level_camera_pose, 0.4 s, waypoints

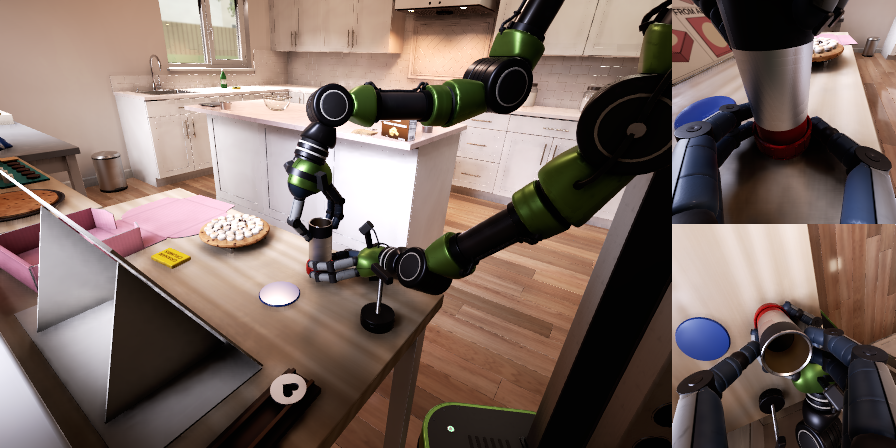R -24 311 648, 17 97 16, 73 -23 64, 43, tips 0 -32 145, 12 29 146, -12 29 147. L -19 399 650, -92 26 28, 33 15 93, 51, tips 0 34 145, 12 -33 147, -12 -35 146. Base. Camera 417, 1 42 91, 100 -3 0
R494578412517597516573477564043t500500500i500500500m500500500 L495600413408526528533515593051t500500500i500500500m500500500 B500500500

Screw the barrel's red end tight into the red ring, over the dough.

R494578412509597521536477590059t500492500i500509500m500509500 L495600412408526529533515593036t500484496i500513497m500516497
